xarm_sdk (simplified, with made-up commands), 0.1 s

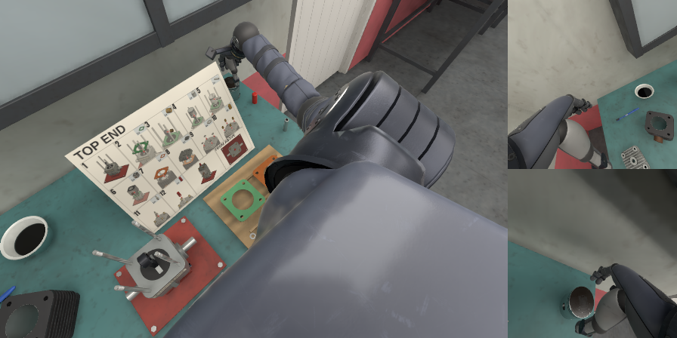R 554 -595 92, 0 0 -100, 89 -45 0, 79, tips 15 0 125, 23 94 126, 6 94 125, -10 40 66, -21 39 60. L 436 403 479, 0 0 -100, -100 0 0, 96, tips 15 12 123, 21 -106 124, 4 -106 125, -13 -107 122, -28 -104 102. Base. Head -56 61. Camera 87 -54 688, 27 -40 -88, -83 -56 0
right.set_servo_cartesian([553.5, -595.3, 91.8, -180.0, 0.0, 63.0])
right.set_gripper_position(703)
right.move_thumb(15.2, -0.3, 124.7)
right.move_index(23.5, 94.1, 125.8)
right.move_middle(6.1, 94.2, 125.3)
right.move_ring(-9.9, 40.0, 66.0)
right.move_little(-21.0, 39.3, 59.6)
left.set_servo_cartesian([435.6, 402.6, 478.7, 180.0, 0.0, -90.0])
left.set_gripper_position(850)
left.move_thumb(15.0, 12.0, 123.1)
left.move_index(21.1, -105.7, 124.2)
left.move_middle(4.0, -106.2, 125.3)
left.move_ring(-12.6, -106.9, 121.5)
left.move_little(-28.2, -104.4, 102.2)
base.move(0.0, 0.0, 0.0)
head.move(-56.0, 61.4)

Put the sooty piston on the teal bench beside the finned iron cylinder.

right.set_servo_cartesian([555.1, -594.4, 76.1, -180.0, 0.0, 63.1])
right.set_gripper_position(704)
right.move_thumb(15.3, -0.5, 124.7)
right.move_index(23.9, 93.5, 125.5)
right.move_middle(6.1, 94.4, 125.3)
right.move_ring(-9.7, 40.1, 66.5)
right.move_little(-20.6, 39.4, 59.6)
left.set_servo_cartesian([435.4, 402.7, 478.8, 180.0, 0.0, -90.0])
base.move(0.2, 0.0, 0.0)
